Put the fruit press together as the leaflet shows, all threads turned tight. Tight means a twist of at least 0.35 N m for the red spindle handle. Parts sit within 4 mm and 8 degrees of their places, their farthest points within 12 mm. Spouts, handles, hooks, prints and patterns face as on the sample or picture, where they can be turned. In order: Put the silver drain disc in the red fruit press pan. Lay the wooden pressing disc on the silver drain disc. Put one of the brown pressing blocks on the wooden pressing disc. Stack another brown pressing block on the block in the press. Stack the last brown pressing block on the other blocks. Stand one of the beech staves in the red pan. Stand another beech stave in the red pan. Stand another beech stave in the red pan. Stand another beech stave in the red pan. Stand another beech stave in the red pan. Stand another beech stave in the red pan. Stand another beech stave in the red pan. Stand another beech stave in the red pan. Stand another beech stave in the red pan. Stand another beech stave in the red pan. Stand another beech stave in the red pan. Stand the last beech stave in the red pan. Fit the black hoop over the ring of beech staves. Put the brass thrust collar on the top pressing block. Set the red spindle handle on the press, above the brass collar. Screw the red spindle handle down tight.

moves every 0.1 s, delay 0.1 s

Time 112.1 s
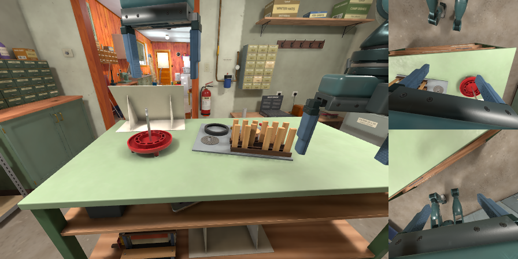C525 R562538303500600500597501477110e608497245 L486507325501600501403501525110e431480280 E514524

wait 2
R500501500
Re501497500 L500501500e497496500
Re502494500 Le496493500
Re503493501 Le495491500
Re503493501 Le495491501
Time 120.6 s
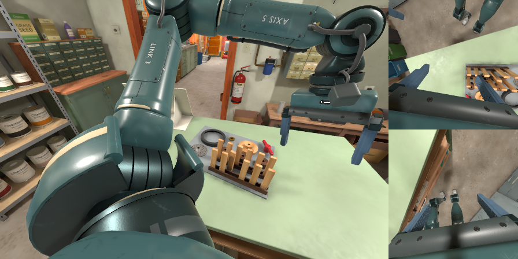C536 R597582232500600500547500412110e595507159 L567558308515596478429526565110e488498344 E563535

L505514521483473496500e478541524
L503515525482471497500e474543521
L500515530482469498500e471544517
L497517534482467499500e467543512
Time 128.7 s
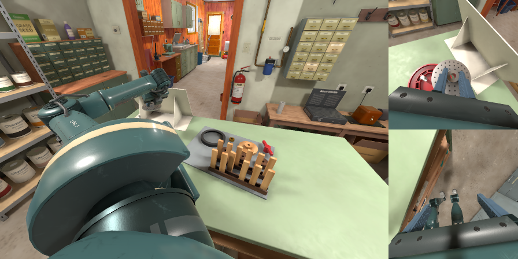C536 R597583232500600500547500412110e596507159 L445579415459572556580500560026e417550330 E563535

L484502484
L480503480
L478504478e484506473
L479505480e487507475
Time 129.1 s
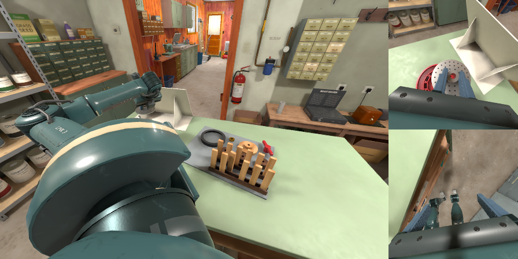C536 R597583232500600500547500412110e596507160 L437580408459571556580500559026e412550322 E563535

L486505486
L492505493
L497505498
L499505499
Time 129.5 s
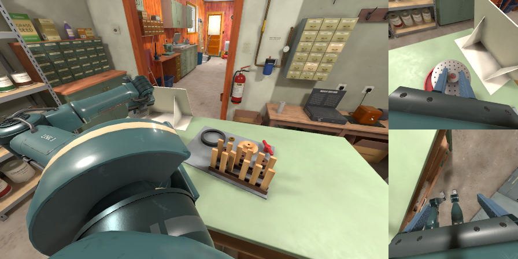C536 R597582232500600500547500412110e595507159 L432582403459571556580500559026e407552314 E563535

L500505499
L500506500
L500505500
L500503500
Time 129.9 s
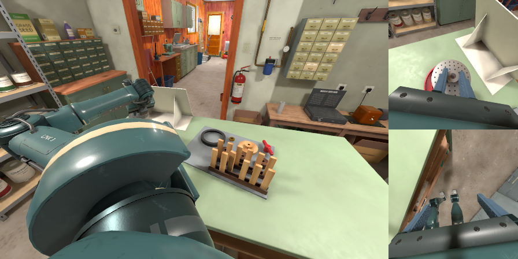C536 R597583232500600500547500412110e595507159 L432585402458572556580500559026e407552313 E563535

hold
hold
hold
L500504500
L500510500
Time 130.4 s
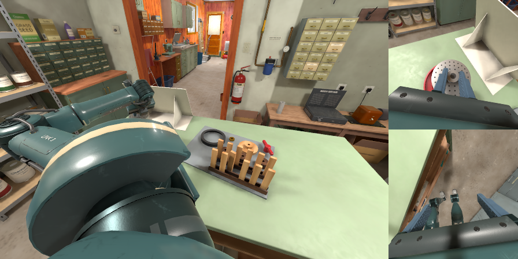C536 R597583232500600500547500412110e595507159 L432586402459571556580500560026e407552313 E563535

L500518500
L501524500
L500528500e501508500
L500530500
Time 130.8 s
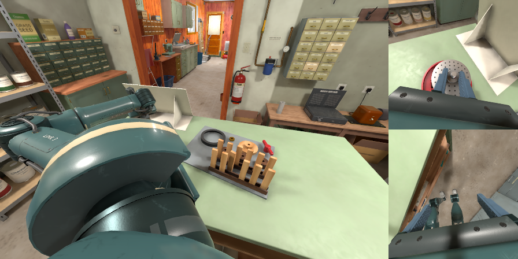C536 R597583232500600500547500412110e595507159 L432595402458571556580500560026e407552313 E563535

L501530500
L501530500
L501531499
L501530499
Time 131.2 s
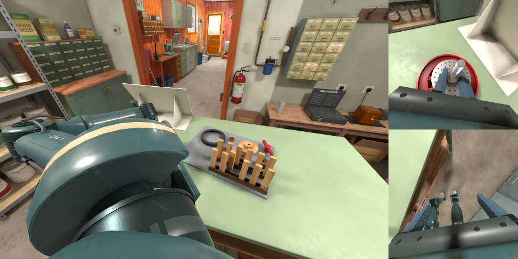C536 R597582232500600500547500412110e595507159 L432608403458571556580500560026e408555314 E563535

L501529500e504500508
L501527500e504497509
L501522499e503498507
L501516500
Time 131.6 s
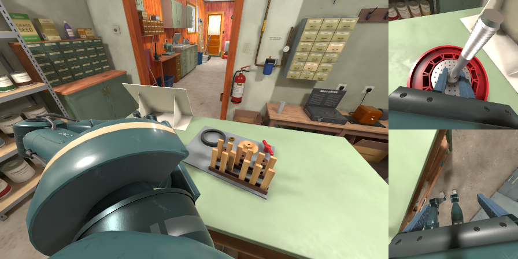C536 R597582232500600500547500412110e595507159 L432621402458572556580500560026e410555317 E563535

L501509500
L501503500
hold
L501500500
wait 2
L501500500500500500516
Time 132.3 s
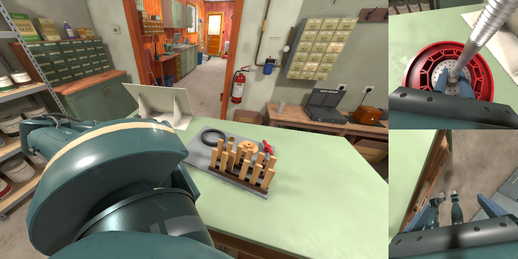C536 R597582232500600500547500412110e595507159 L432625402458572556580500560026e410555319 E563535

hold
hold
hold
hold
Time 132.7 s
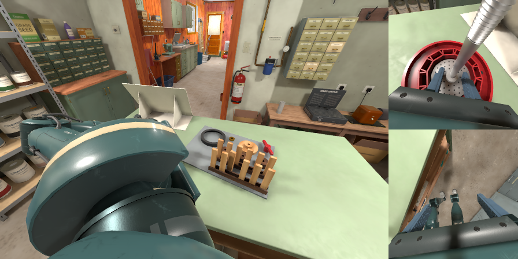C536 R597582232500600500547500412110e595507159 L432624402458572556580500560042e410555319 E563535

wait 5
L499500500
hold
hold
hold
L502495496
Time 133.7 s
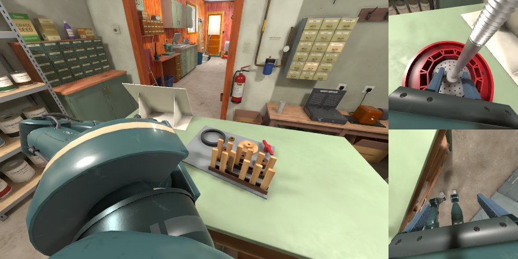C536 R597582232500600500547500412110e595507159 L432624402458572556580500560042e410555319 E563535

L507489492
L516483489
L526480489499501499500
L540485496498502498500e510500517
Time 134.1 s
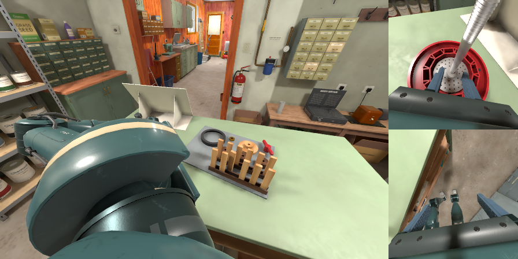C536 R597582232500600500547500412110e595507159 L436620399458572556580500560042e410554318 E563535

L553493504497502498521e520503532
L561498509497503498500e529502541
L564499511496503498500e535498544
L562499511496503497500e540487544
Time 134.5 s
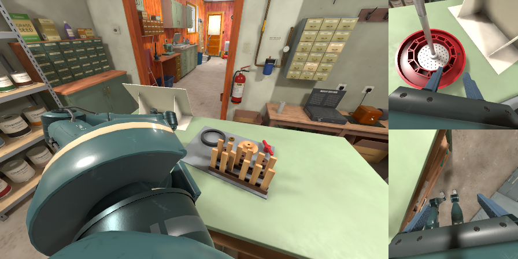C536 R597583232500600500547500412110e595507159 L458616400463575555582499557053e418555330 E563535

L564499511497503497500
L564500510496503497500
L564499510496504497500
L564499507496504497500
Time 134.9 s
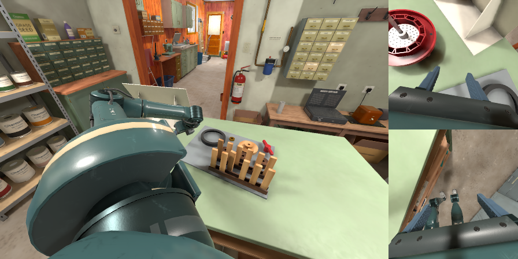C536 R597582232500600500547500412110e595507159 L486615405468580552585499553063e438548348 E563535

L565499502496503497500
L563499495497503498500e554489515
L563499491497503498500e555489511
L564499489496503497500
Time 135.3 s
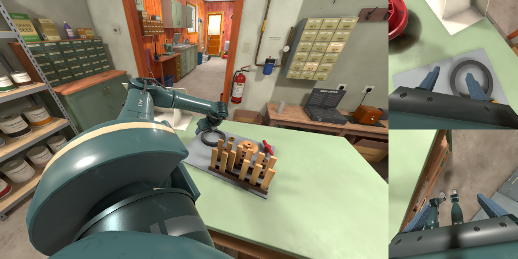C536 R597582232500600500547500412110e595507159 L514615405473583548587499549063e461543358 E563535

L563499487496504498500
L563499487496504498500
L563499487496503498500
L562500487496503498500
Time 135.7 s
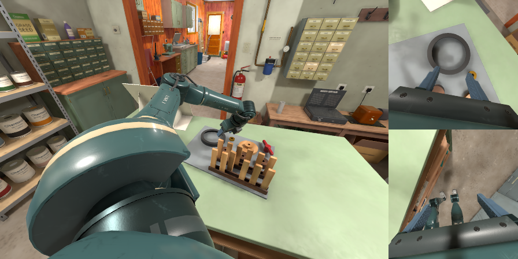C536 R597582232500600500547500412110e595507159 L543615400478587544590500544063e486541359 E563535

L559502488497503498500
L546508491498502498500
L531513494498502498500
L515514498
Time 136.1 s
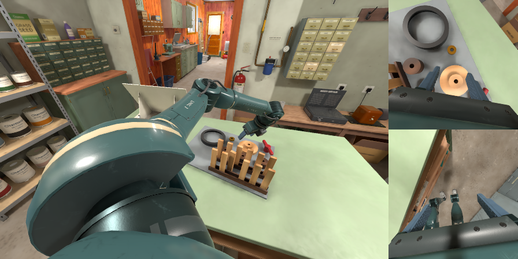C536 R597582232500600500547500412110e595507159 L566616395482590541591500541063e509545354 E563535

L505511500
L500506500
hold
hold
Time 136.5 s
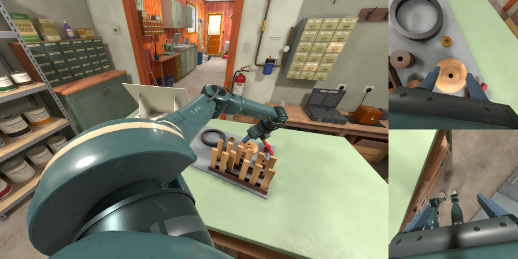C536 R597582232500600500547500412110e595507159 L572621394483590539592499540063e513548352 E563535

L500500500
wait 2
L500502500500500500489
L500505499
L500509499
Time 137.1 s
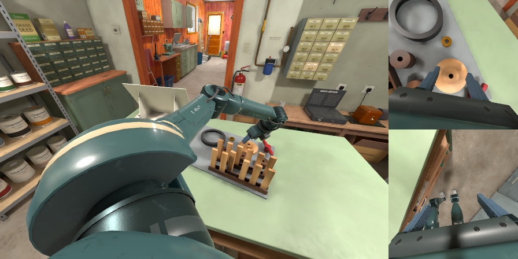C536 R597582232500600500547500412110e595507159 L572622394484590540591499540061e513548352 E563535

L499511499
L499512499e502502498
L500512499
L500509500
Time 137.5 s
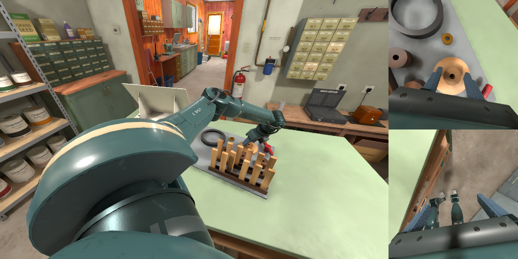C536 R597583232500600500547500412110e595507159 L572627393484590540592499540052e514550351 E563535

L500506500
hold
hold
L500500500500500500477
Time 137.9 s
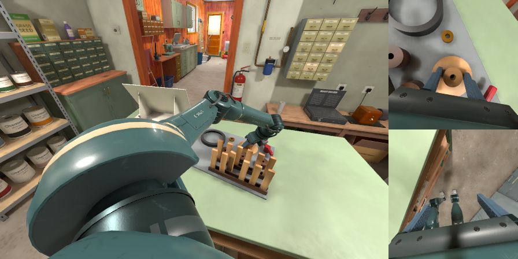C536 R597583232500600500547500412110e596507160 L572630393483590540591499540052e515552351 E563535

L500500500
hold
hold
hold
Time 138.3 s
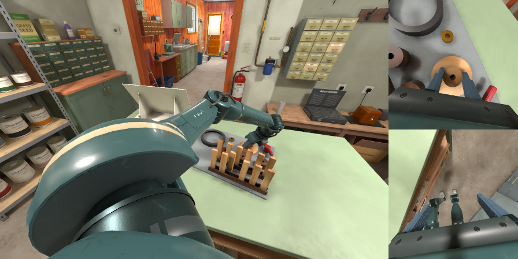C536 R597583232500600500547500412110e596507160 L572630394483590540591499540042e515552351 E563535

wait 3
L500493500
L499485500
L492477501
L482472503500499500500
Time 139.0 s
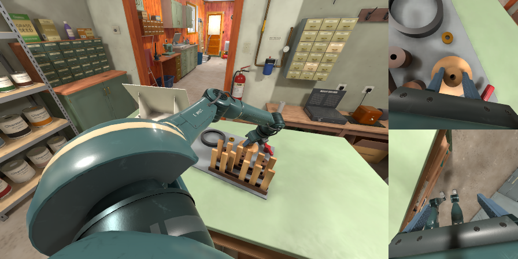C536 R597583232500600500547500412110e595507159 L572627393483590540592499540041e514550351 E563535

L466472506500498500500
L453476508499498500500
L445479509499497500500
L441480509
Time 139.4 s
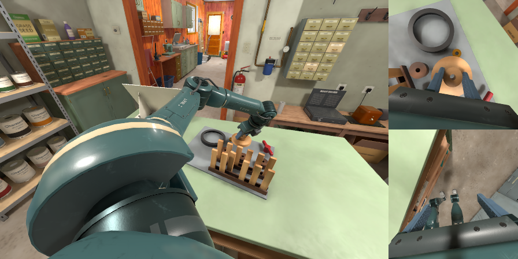C536 R597583232500600500547500412110e596507159 L558615396483590539591499542041e497542358 E563535

L442481509500497501500
L441481509500497501500
L441481510500497500500
L442481510500497500500
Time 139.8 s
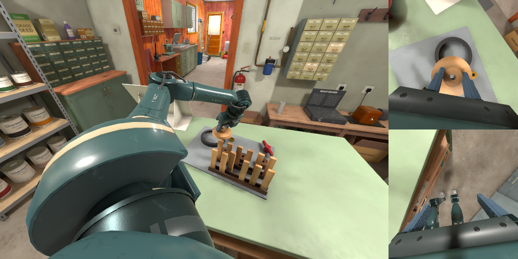C536 R597583232500600500547500412110e596507159 L532606400481590539589499546041e471540360 E563535

L442480509500497501500
L443481509500497501500
L442481510e457517480
L442481510500498500500e461521479
